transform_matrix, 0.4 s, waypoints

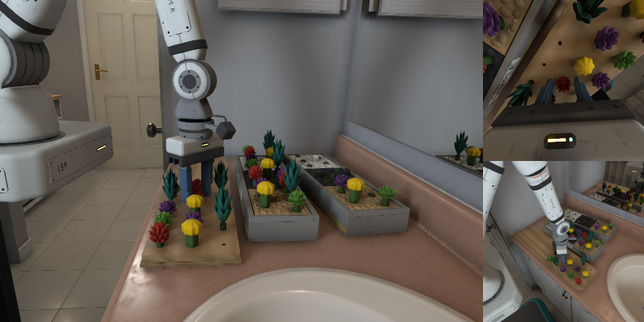R 434 -15 46, 0 0 -100, -57 -82 0, 41. Base. Camera 577 -630 302, -8 96 -28, 100 9 2
matrix: 0.821 -0.572 0.000 0.434 -0.572 -0.821 0.000 -0.015 0.000 0.001 -1.000 0.046; gripper: 0.041
base: 0.000 0.000 0.000

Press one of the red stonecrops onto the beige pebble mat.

matrix: 0.821 -0.572 0.000 0.433 -0.572 -0.821 0.000 -0.014 0.000 0.001 -1.000 0.047; gripper: 0.001
